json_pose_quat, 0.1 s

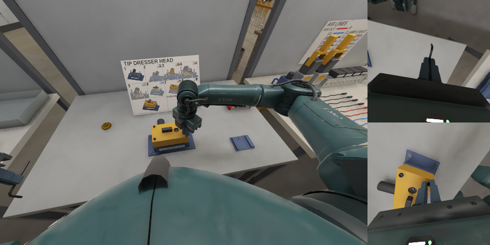R 406 -76 963, 1 1 -100, -83 -55 -1, 9. L 277 422 1048, 0 0 -100, 0 100 0, 4. Base. Head -10 50. Camera 106 -13 1398, 63 -11 -77, -17 -99 0
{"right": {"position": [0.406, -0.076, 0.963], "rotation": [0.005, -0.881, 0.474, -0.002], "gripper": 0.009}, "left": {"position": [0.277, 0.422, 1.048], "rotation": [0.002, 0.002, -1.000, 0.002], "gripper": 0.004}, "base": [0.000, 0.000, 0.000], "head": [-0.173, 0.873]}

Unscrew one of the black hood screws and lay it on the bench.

{"right": {"position": [0.405, -0.077, 0.963], "rotation": [0.001, -0.976, 0.217, -0.002], "gripper": 0.000}, "left": {"position": [0.277, 0.423, 1.048], "gripper": 0.000}, "head": [-0.175, 0.872]}
